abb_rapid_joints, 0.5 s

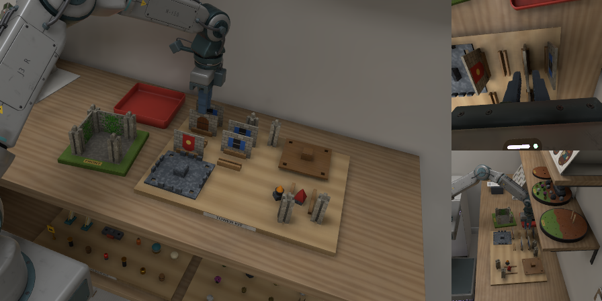R joints -10 54 -40 72 35 67 56, 677 -124 99, 0 0 -100, 100 3 0, 18. Torso joints 533. Camera -165 -442 685, 75 22 -63, 35 -93 9
MoveAbsJ [-10.3,53.9,-40.4,71.7,34.6,66.6,56.2], vmax, fine, tool0;
g_MoveTo 18.1;
Set_torso [532.6];

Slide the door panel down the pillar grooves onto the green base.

MoveAbsJ [-10.0,55.6,-39.3,72.9,35.5,63.7,55.6], vmax, fine, tool0;
